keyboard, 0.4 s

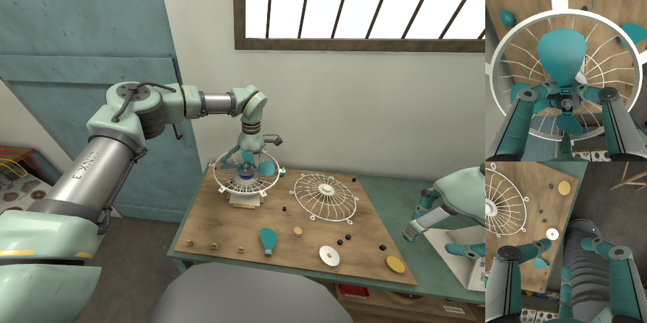R 356 306 150, 0 100 0, -34 0 -94, 54, tips 0 -35 146, 31 18 146, -31 18 147. L 32 407 458, 4 100 -3, 32 -4 -95, 80, tips 0 17 146, 14 -10 147, -95 -55 130. Base. Camera 594, 0 64 77, 100 0 0

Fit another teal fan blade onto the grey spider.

L> z8 thumb 0 12 0 index 11 -10 2
